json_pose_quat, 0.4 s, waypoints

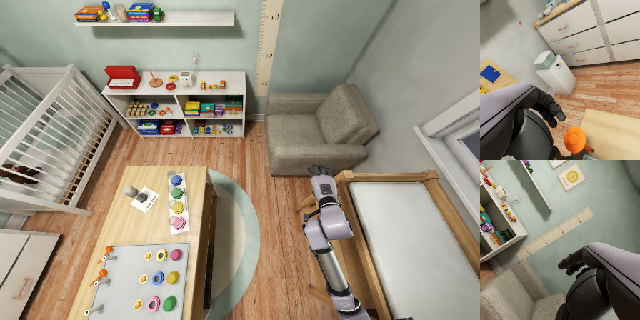R 408 -369 1163, 42 -38 -82, 89 2 45, 96, tips 15 -12 123, 26 105 124, 5 106 125, -16 106 122, -40 102 103. L -22 759 909, 2 -1 -100, 63 -77 2, 50, tips 15 -14 124, 23 -79 125, 5 -79 125, -11 -40 66, -27 -38 59. Base. Camera 224 -12 1800, 48 -9 -87, -19 -98 0
{"right": {"position": [0.408, -0.369, 1.163], "rotation": [0.297, 0.700, 0.649, 0.026], "gripper": 0.096, "thumb": [0.015, -0.012, 0.123], "index": [0.026, 0.105, 0.124], "middle": [0.005, 0.106, 0.125], "ring": [-0.016, 0.106, 0.122], "little": [-0.040, 0.102, 0.103]}, "left": {"position": [-0.022, 0.759, 0.909], "rotation": [0.010, 0.942, 0.335, 0.006], "gripper": 0.050, "thumb": [0.015, -0.014, 0.124], "index": [0.023, -0.079, 0.125], "middle": [0.005, -0.079, 0.125], "ring": [-0.011, -0.040, 0.066], "little": [-0.027, -0.038, 0.059]}, "base": [0.000, 0.000, 0.000]}

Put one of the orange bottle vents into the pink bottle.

{"right": {"position": [0.407, -0.369, 1.163], "rotation": [0.292, 0.705, 0.645, 0.025]}, "left": {"position": [-0.023, 0.765, 0.889], "rotation": [0.009, 0.942, 0.335, 0.006], "index": [0.024, -0.080, 0.126], "ring": [-0.012, -0.040, 0.066]}}
